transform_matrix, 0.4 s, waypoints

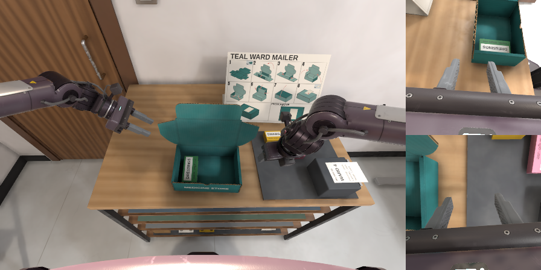R 459 -234 122, 29 3 -96, 12 -99 0, 68. L 548 188 180, -2 -77 -64, -100 3 0, 44. Base. Head 0 53. Camera 130 -1 686, 60 0 -80, 0 -100 0
right matrix: 0.948 0.123 0.293 0.459 0.119 -0.992 0.033 -0.234 0.294 0.003 -0.956 0.122; gripper: 0.068
left matrix: -0.015 -1.000 -0.023 0.548 -0.643 0.027 -0.765 0.188 0.766 0.003 -0.643 0.180; gripper: 0.044
base: 0.000 0.000 0.000
head: -0.001 0.919

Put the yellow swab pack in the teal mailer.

right matrix: 0.757 0.611 0.231 0.519 0.585 -0.792 0.176 -0.265 0.291 0.002 -0.957 0.122
left matrix: -0.013 -1.000 -0.024 0.548 -0.643 0.027 -0.765 0.189 0.766 0.005 -0.643 0.179
head: -0.003 0.918
